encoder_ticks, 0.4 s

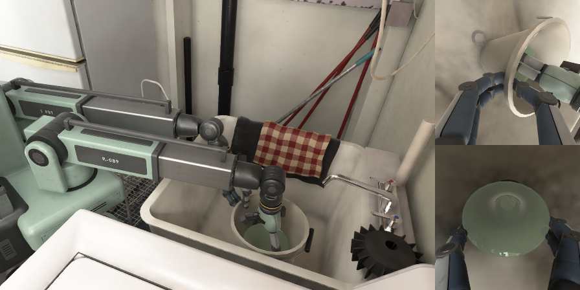R joints 60 88 167 2 -84 -117, 354 -689 702, 6 -4 -100, 55 84 0, 125, tips 0 -76 145, 12 67 146, -12 66 146. L joints -63 91 273 18 -62 145, 361 -584 780, -2 -56 -83, -5 -83 56, 6, tips 0 11 145, 12 -11 146, -12 -11 146. Torso joints 460. Camera -193 -947 1455, 62 53 -58, 67 -75 3
2734,3046,167,2068,1089,715,125,0,-76,145,12,67,146,-12,66,146,1332,3085,273,2251,1344,3703,6,0,11,145,12,-11,146,-12,-11,146,460

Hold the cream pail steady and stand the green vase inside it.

2735,3039,168,2068,1096,714,112,0,-75,145,12,67,146,-12,65,147,1332,3084,273,2252,1346,3702,0,0,1,141,12,-1,142,-12,-2,142,460
